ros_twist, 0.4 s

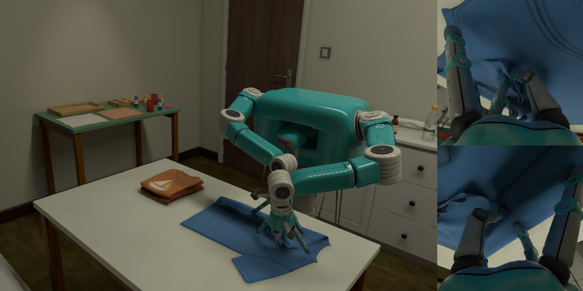R 402 120 16, 2 0 -100, -100 -7 -2, 21, tips 0 -18 123, 95 0 110, 0 17 123, -90 0 114. L 495 196 26, -22 -1 -98, 97 8 -22, 0, tips 0 6 125, 86 0 117, 0 -5 128, -85 0 118. Base. Camera 1326 646 655, -71 -62 -33, -66 75 3

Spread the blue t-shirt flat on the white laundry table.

right_twist: {linear: {x: -0.021, y: -0.007, z: 0.000}, angular: {x: 0.00, y: 0.00, z: 0.00}}
right_gripper: {position: 0.024}
right_thumb: {thumb_x: 0.000, thumb_y: 0.000, thumb_z: 0.000}
right_index: {index_x: 0.000, index_y: 0.000, index_z: 0.000}
right_middle: {middle_x: 0.000, middle_y: 0.006, middle_z: 0.000}
right_ring: {ring_x: 0.000, ring_y: 0.000, ring_z: 0.000}
left_twist: {linear: {x: -0.019, y: -0.004, z: 0.000}, angular: {x: -0.04, y: 0.17, z: -0.06}}
left_gripper: {position: 0.000}
left_thumb: {thumb_x: 0.000, thumb_y: 0.000, thumb_z: 0.000}
left_index: {index_x: 0.000, index_y: 0.000, index_z: 0.000}
left_middle: {middle_x: 0.000, middle_y: 0.000, middle_z: 0.000}
left_ring: {ring_x: 0.000, ring_y: 0.000, ring_z: 0.000}
cmd_vel: {linear: {x: 0.000, y: 0.000}, angular: {z: 0.000}}
